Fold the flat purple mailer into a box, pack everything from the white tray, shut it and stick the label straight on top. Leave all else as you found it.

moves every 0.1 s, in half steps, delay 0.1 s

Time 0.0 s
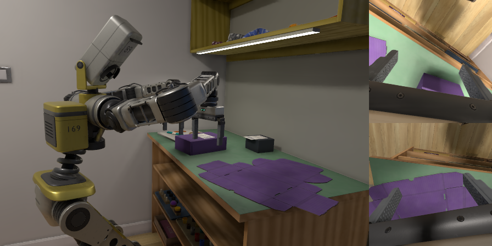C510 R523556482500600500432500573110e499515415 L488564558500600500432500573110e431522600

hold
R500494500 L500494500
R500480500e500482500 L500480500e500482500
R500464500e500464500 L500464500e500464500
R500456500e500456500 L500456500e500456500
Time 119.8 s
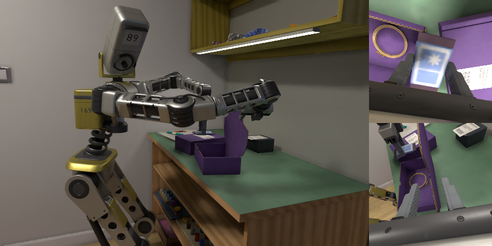C510 R564538512488553584599502512040e501525454 L526569577500600500484500599057e486504640

L534508376
L532508376500504500500e548502387
L532508376e537502381
L533514382500502498500
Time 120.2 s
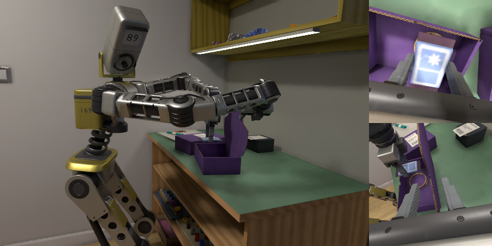C510 R564538512488553584599502512040e501525454 L533571549499600500487499599057e499505615

L527542405498502498500
L518574436
L512596472
L507598493
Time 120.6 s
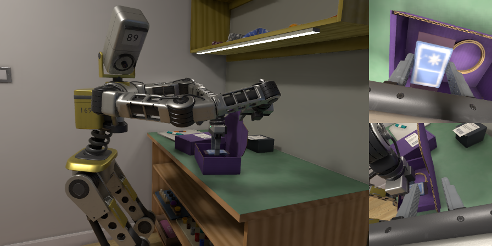C510 R564538512488553584599502512040e501525454 L537583530499600500488500599057e504512594

L504576503500502498500e502538490
L502548502e501520494
L502522502e500508498
hold
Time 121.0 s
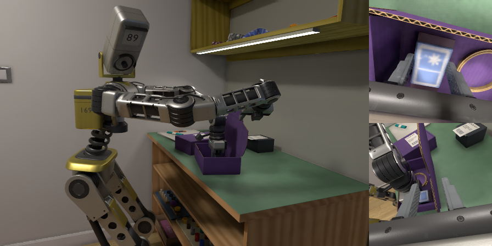C510 R564538512488553584599502512040e501525454 L537598530500600500488500599057e505521590

hold
L500500502
L500500502500500500509
hold
hold
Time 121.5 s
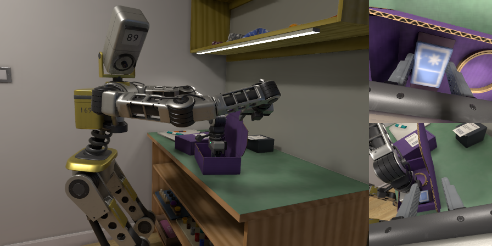C510 R564538512488553584599502512040e501525454 L538598530500600500488500599066e505521591

hold
L500496500
L500476500
L500450502
L501418504
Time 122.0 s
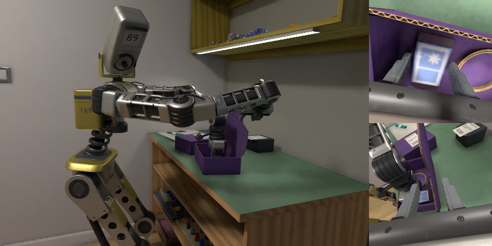C510 R564538512488553584599502512040e501525454 L538596530500600500489500599066e505520591

L498396510
L487406536500504500500e491440545
L476432569500508502475
L469462596500512502500
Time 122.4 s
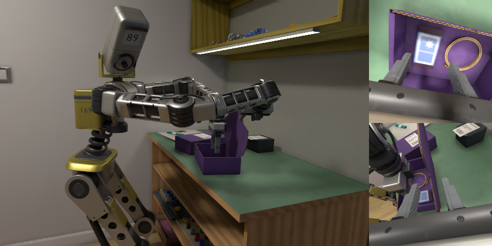C510 R564538512488553584599502512040e501525454 L536576534501600500490500599066e503509597

L462484611500514500500
L459494616500514500500e460486612
L459496616502516502500
L459496616502516502500
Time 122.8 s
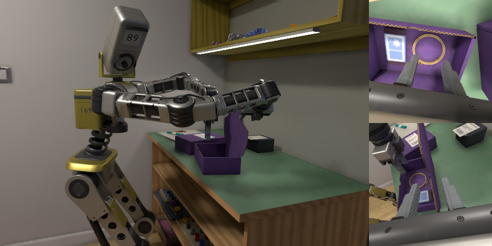C510 R564538512488553584599502513040e501525454 L529570557501600499499501600041e497504622

L459496618500514500500
L459496618500514500500
L459496616502516502500e416510586
L461498619502516502500e410514576
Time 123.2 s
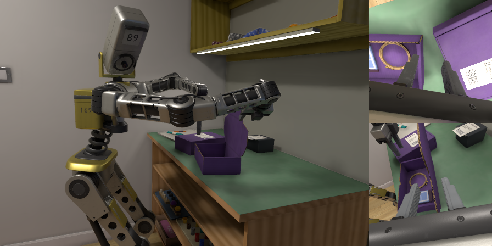C510 R564538512488553584599502513040e501525454 L519569583501600499511501599041e481506645

L463500619502514500500e403524571
L463502619502514500500e398532562
L463504617502516502500e399534550
L465506619502516502500e401536538
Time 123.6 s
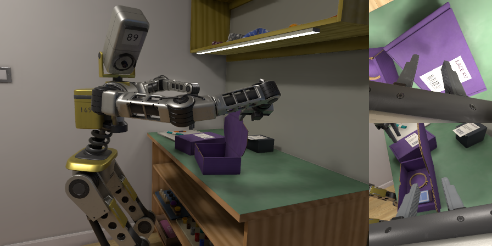C510 R564538512488553584599502513040e501525454 L511568609501600500522500597041e460510661

L465506619502514500500
L465506619502514500500
L465506619502514500500
L465506619500514500500
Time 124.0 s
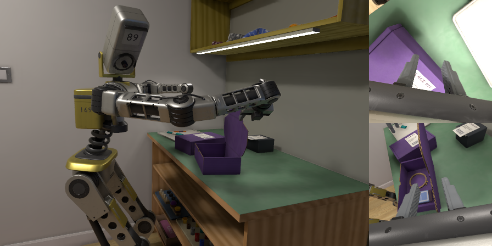C510 R564538512488553584599502513040e501524454 L503569635500600500534500594041e438519667

L465506619500514500500e435528498
L465506619502516500500e454528495
L467506618502516500500
L467506618502514500500
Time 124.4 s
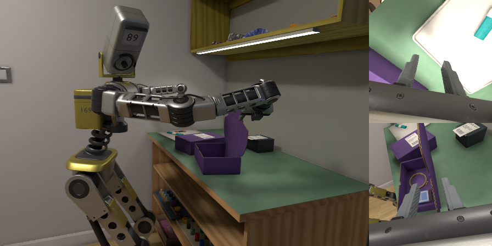C510 R564538512488553584599502512040e501525454 L494571662500600499544501590041e423525667

L465506619502514500500
L465506619502514500500
L468504612502514500500
L477504589502512500500e512498502
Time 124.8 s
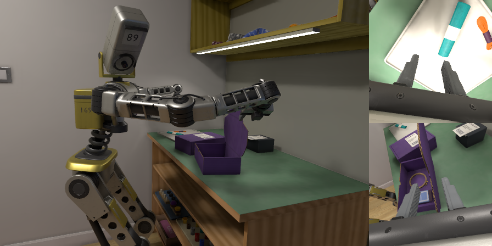C510 R564538512488553584599502512040e501525454 L486572688500600499554501584041e418527666

L486502560502508500500e510502500
L494500531
hold
L500500502502500500500
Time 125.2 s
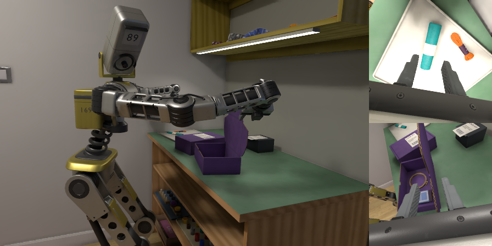C510 R564538512488553584599502512040e501524454 L482573702500600499559501581041e420527667

hold
L502502500
L503516496
L505534495
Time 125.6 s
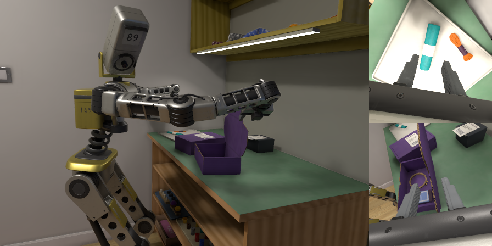C510 R564538512488553584599502512040e501525454 L482573702500600500559500581041e420527667

L508560491
L510576490
L508574491
L505564493
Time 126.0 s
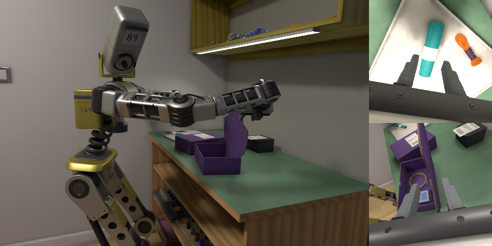C510 R564538512488553584599502512040e501525454 L484585700500600500559500581041e420526667

L503550496
L500538500
L500520500
hold
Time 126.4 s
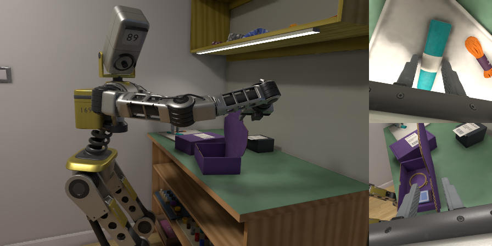C510 R564538512488553584599502512040e501525454 L484597700500600500559500581041e422526667

L500500500
L500500500500500500496
hold
L500500500500500500496
